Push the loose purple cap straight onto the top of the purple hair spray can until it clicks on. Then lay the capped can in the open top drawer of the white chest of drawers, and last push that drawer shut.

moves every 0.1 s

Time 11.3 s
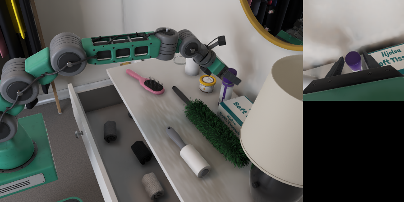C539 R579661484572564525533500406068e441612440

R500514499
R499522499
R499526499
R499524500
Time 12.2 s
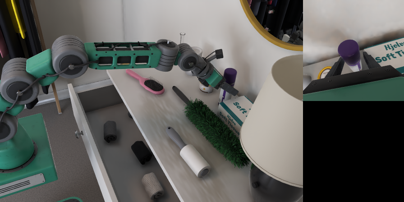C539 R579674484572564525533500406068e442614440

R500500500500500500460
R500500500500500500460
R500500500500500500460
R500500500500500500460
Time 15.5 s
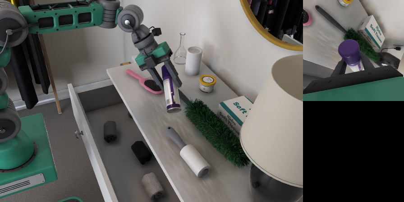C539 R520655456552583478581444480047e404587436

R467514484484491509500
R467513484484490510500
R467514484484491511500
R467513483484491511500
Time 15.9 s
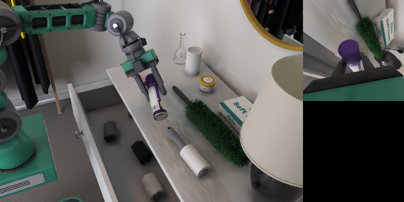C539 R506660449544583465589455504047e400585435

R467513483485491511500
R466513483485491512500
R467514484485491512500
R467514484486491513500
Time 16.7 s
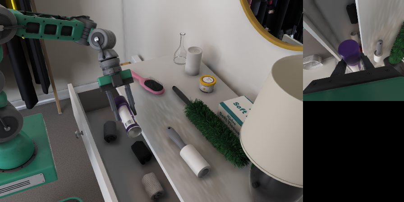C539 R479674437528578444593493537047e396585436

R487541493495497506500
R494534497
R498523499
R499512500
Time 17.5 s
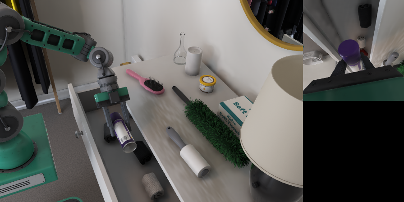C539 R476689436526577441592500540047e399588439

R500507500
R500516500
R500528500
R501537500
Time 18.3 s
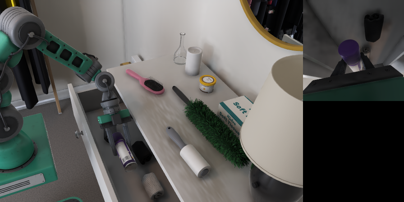C539 R476717435525576441592500540047e409596448

R500548500
R500541500
R500531500
R499524500
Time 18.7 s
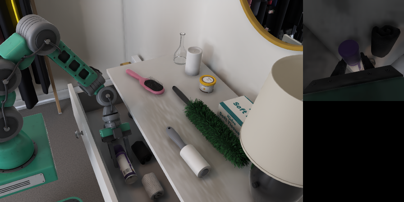C539 R476733435525577441592500540047e417604455

R500517501
R500514500500500500519
R500509500
hold
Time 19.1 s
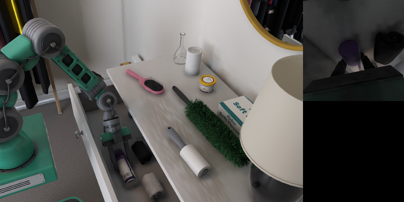C539 R476738435525577441592500539047e419608457

hold
hold
hold
hold
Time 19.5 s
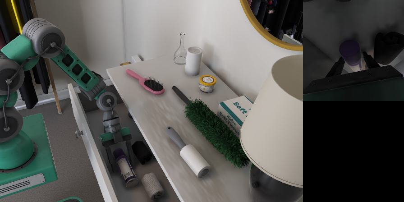C539 R476738435526577441592500540066e419608457

hold
hold
hold
hold
R500491501502500501500
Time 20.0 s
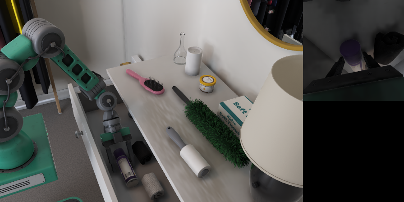C539 R476738435525577441592500540066e419608457

R500481501504500502500
R500468501507500503500
R498459500509500504460
R498449500512500505460
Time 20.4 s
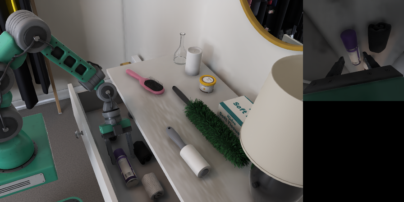C539 R476727436523582448592500540066e413598448

R497446497513501507460
R497445495515501508500
R494445493516500508460
R484449488517499508460
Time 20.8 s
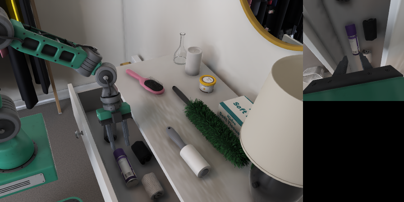C539 R474705434515593466592500540041e397586431

R473458483517499507460
R461472479516499506500
R453486476515499505500
R449497475514500504500
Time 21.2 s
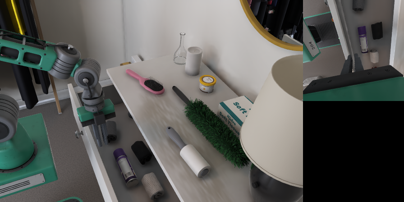C539 R460693427509599488591497542010e373584420

R451505476514501502500
R464523483511501498500e462514518
R478539491509501496500
R493544498506501495500
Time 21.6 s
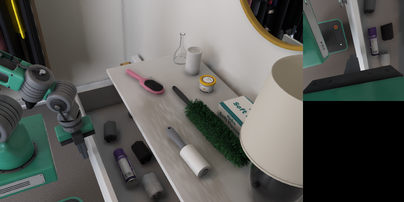C539 R445701420511599504591488540000e357589426

R503537501503500495500
R510526504502500495500
R515516506501500496500
R520508508501500496500
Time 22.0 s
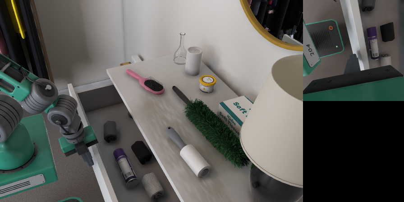C539 R449712421518598508590481539000e364588425

R524505511502500495500
R534504515503499491500
R543504519504499488500
R547503521505499487500
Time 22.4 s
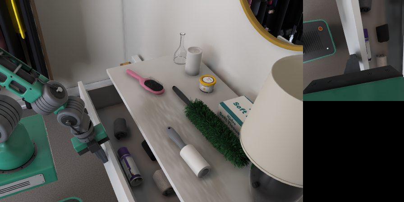C539 R463714427529595512587468539000e373587423

R547502521505499487500
R548501521506500487500
R547501521506501487500
R544500519506501489500
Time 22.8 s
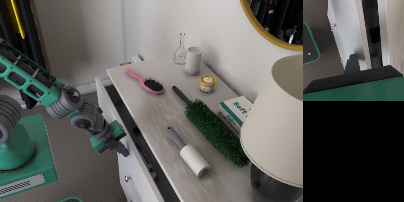C539 R482715435545587519580451535000e386588422

R538500516505501490500
R529500512504500493500
R521499509503500495500
R516499507
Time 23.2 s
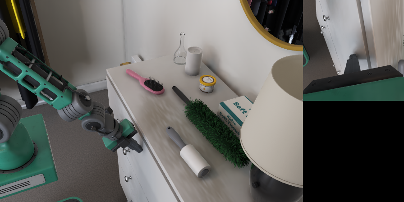C539 R492715440552582523576443533000e395589422

R514499506
R513499506500500499500
R510500505500500499500
R506501503
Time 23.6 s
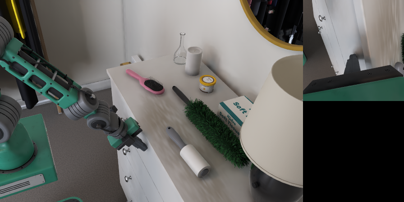C539 R496714442553582523575442532000e398590422

hold
hold
R506501502
hold
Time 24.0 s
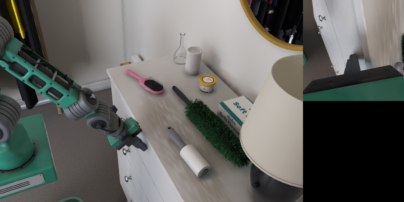C539 R496714442553582523575442532000e398590422

hold
hold
hold
hold
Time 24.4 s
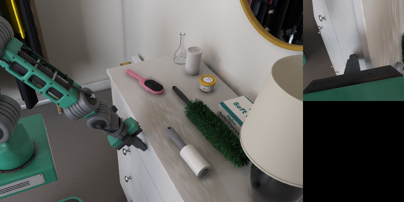C539 R496714442553582523575442532000e398590422

R506501503
hold
hold
hold
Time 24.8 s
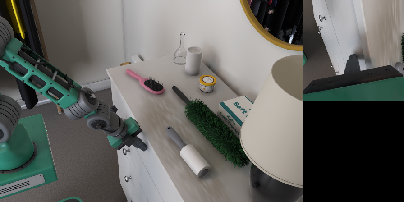C539 R496714442553582523575442532000e398590422

hold
hold
hold
R499499499
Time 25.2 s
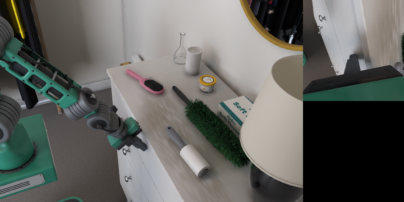C539 R496714442553582523575442532000e398590422

R490496495500500500540
R475490489499500502540
R463485484498500504540
R458477482497500507540
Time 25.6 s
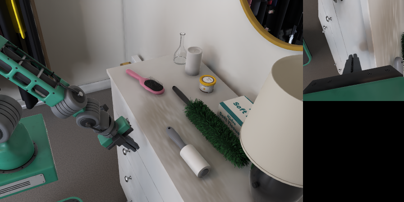C539 R488711438551583522576444533003e388588422

R458471481496500509540
R461468483496500510540
R466471485496500509540
R475479489497500508540
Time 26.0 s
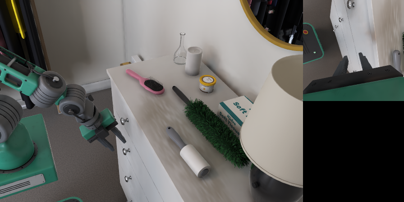C539 R472698431541590517582456536044e367587424

R482486492498500506540
R491493496499500503532
hold
R499500500
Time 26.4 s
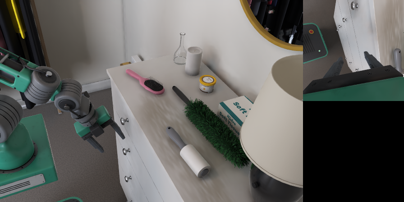C539 R468695430538591516584459536079e362588425

hold
hold
hold
hold
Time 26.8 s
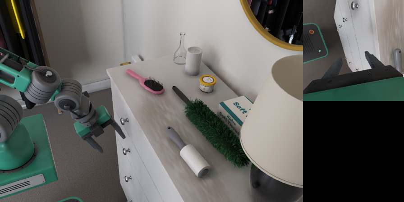C539 R468695430538591516584459536080e362588425

hold
hold
hold
hold
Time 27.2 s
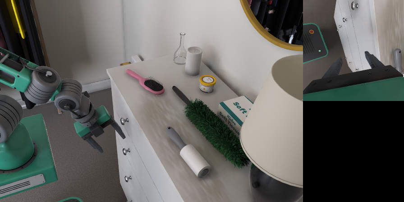C539 R468695430538591516584459536080e362588425

done
